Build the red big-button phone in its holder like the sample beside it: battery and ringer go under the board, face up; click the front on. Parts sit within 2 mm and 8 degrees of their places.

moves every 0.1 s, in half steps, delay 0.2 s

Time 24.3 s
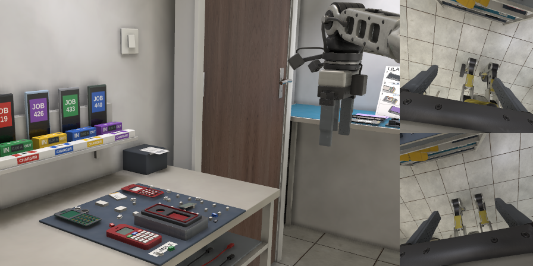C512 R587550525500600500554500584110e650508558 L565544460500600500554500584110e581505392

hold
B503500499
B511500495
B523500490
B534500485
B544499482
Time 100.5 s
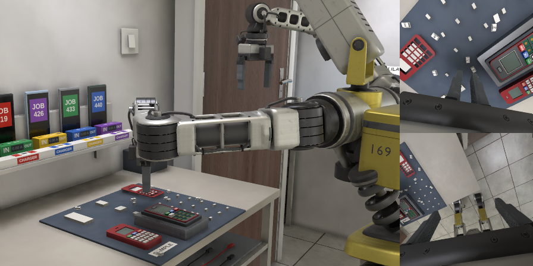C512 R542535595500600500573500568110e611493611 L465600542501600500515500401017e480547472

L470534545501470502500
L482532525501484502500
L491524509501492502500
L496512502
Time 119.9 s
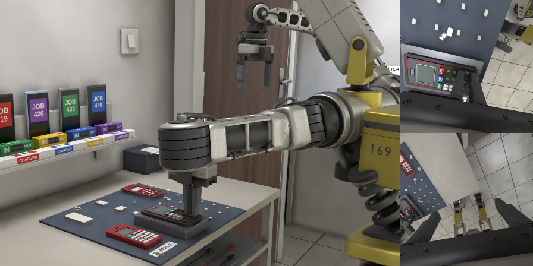C512 R542535595500600500573500569110e611493612 L497604512500600500583500445011e494544440

L500496500
L500490500
L495482512500502500500
L486476530500506500500
L475476556500512500510
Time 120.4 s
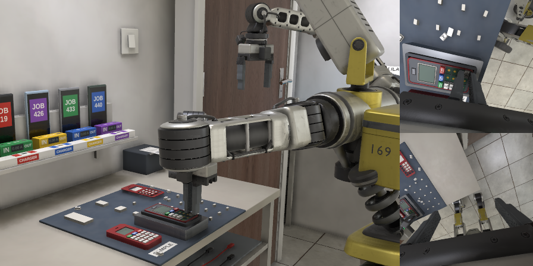C512 R542535595500600500573500569110e611493612 L497603512500600500583500445011e494544440

L463482580500516500500e453510582
L456488600500520500500
L452492611500522500500
L452498614500524500500
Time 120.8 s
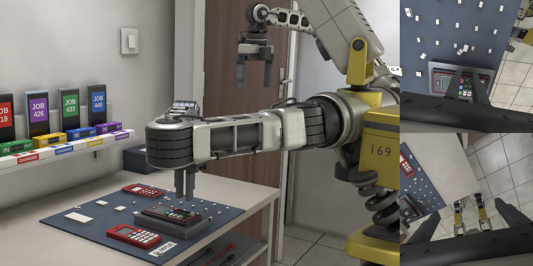C512 R542535595500600500573500568110e611493612 L491598526500600500578500437021e487546451

L449502617501524502500
L449506617501524502500
L449508617501524502500e497502615
L448514616501524502500e507498612
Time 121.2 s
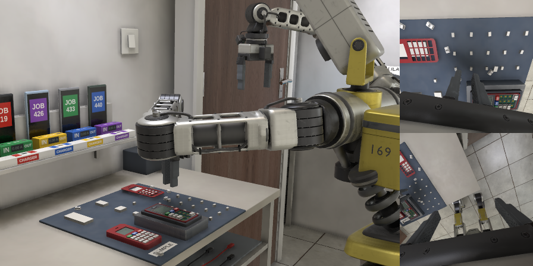C512 R542535595500600500573500569110e611493612 L480598551500600499565499424021e480548476

L448522616503524501500
L453530604501520502500
L460534587501516502500
L471536561501512502500
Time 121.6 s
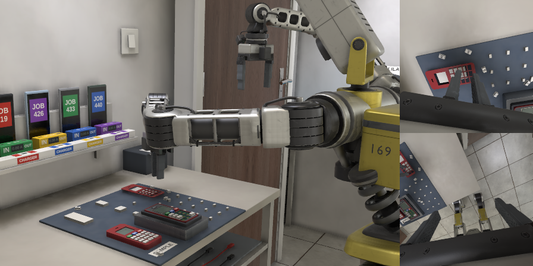C512 R542535595500600500573500568110e611493612 L470601575501600500551499414021e481549501

L482536534503508501500
L490528515
L496514505501502502500
hold
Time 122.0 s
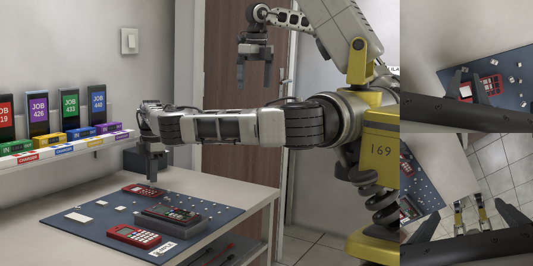C512 R542535595500600500573500569110e611493612 L465608587501600500544499410021e487551518

hold
hold
hold
L500506500500498500500
L500512500
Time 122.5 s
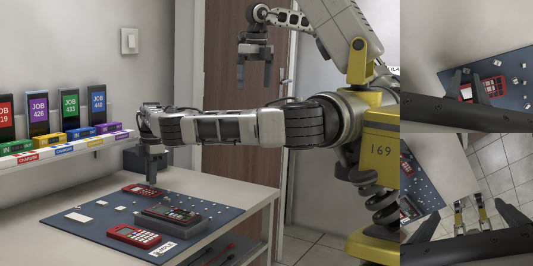C512 R542535595500600500573500569110e611493612 L465609587500600500544500410021e487552519

L501514502
L500512500
L500510500
L498506501
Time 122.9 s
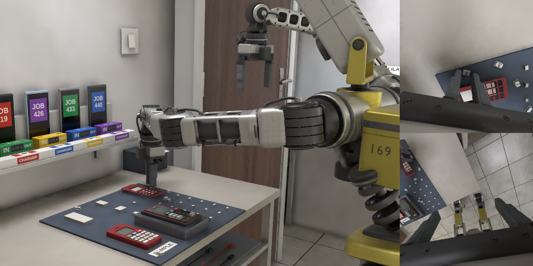C512 R542535595500600500573500568110e611493612 L465611587500600500544500410021e488553519

hold
L500500500500500500490
hold
hold
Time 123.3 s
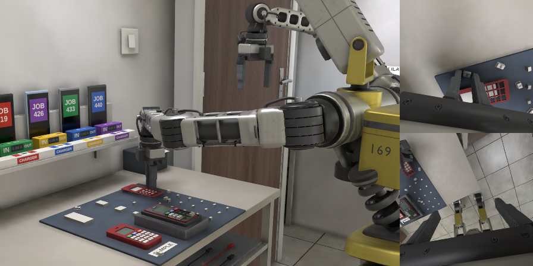C512 R542535595500600500573500568110e611493612 L464612587500600500544500410021e488553519

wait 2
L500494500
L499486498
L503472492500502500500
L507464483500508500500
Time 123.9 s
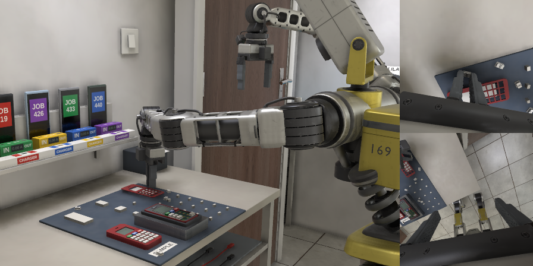C512 R542535595500600500573500568110e611493612 L465612587500600500544500410013e488553519

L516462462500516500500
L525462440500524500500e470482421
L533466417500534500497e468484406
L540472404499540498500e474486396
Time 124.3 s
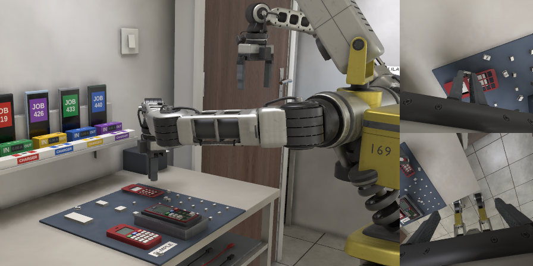C512 R542535595500600500573500568110e611493612 L467604581500600500537500407014e485551513

L543480398499542498500
L542486396499542498500
L543490393499544498500
L543494393499544498500
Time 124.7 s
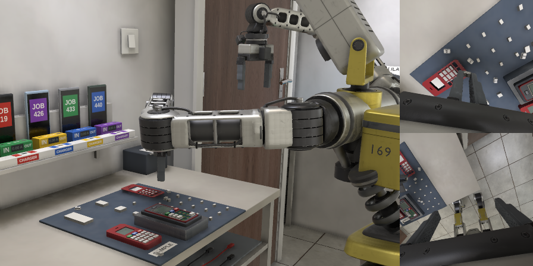C512 R542535595500600500573500568110e611493612 L474599564499600501513501401013e479548491

L543498393497544499500
L542502396497544499500
L543506398499544498500
L541510402499542498500
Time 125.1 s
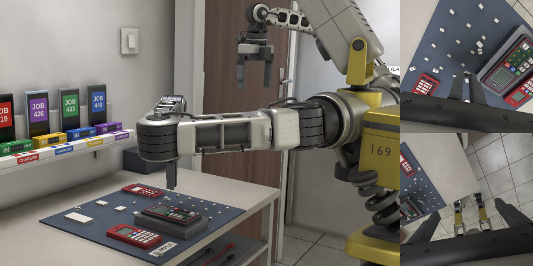C512 R542535595500600500573500569110e611493612 L484597538499600500477500403013e481547469

L535512416499534498500
L526514434499526498500
L518516457499518498500
L511516474499512498500
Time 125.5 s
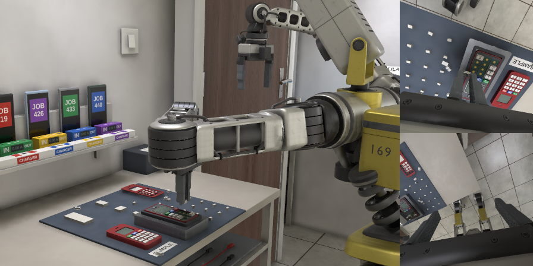C512 R542535595500600500573500569110e611493612 L491599521499600500453500412013e489545448

L505510488
hold
hold
L498502501
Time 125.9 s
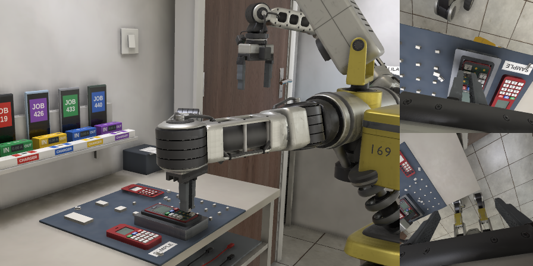C512 R542535595500600500573500568110e611493612 L494602514500600500444500417013e493544442

L496506502
L498508501
L502506499
L502504499
hold
